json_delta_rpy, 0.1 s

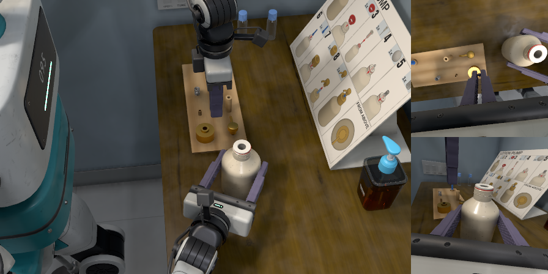R 455 85 71, 45 87 -17, 89 -46 -1, 79. L 413 197 123, 0 0 -100, 0 -100 0, 8. Base. Camera 326 -552 926, 5 64 -76, 99 -11 -2

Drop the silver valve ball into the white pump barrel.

{"right": {"grip": 0.57}, "left": {"position": {"x": 5.2, "y": -17.8, "z": 12.8}, "grip": 0.07}}
